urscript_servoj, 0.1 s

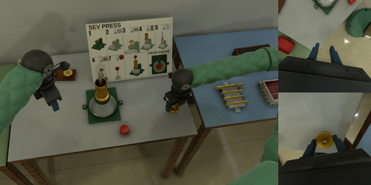R joints 111 59 -111 133 -85 80 -110, 561 -235 72, 0 0 -100, 2 -100 0, 57. L joints 113 53 -92 111 109 -100 -25, 686 248 293, 0 0 -100, -100 -10 0, 36. Torso joints 461. Camera 139 275 1085, 46 -33 -82, -51 -86 6
servoj([1.9294, 1.0327, -1.9441, 2.3235, -1.4853, 1.4040, -1.9160]) # right
rq_move(122) # right
servoj([1.9741, 0.9254, -1.6111, 1.9384, 1.8961, -1.7443, -0.4355]) # left
rq_move(173) # left
set_torso([0.461])

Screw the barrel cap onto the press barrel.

servoj([1.9576, 0.9590, -1.8985, 2.2725, -1.4114, 1.4275, -1.9610]) # right
rq_move(146) # right
